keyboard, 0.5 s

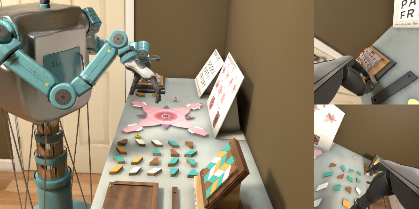R -34 475 1243, 0 100 0, 86 0 -52, 96, tips 15 -12 123, 21 106 124, 4 106 125. L -43 653 1995, 0 100 -1, -5 -1 -100, 9, tips 15 -30 124, 15 -63 125, 7 -45 63. Base. Camera 733, 1 38 93, 100 -3 0

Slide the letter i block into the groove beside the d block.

L> a21 f23 w43 x9
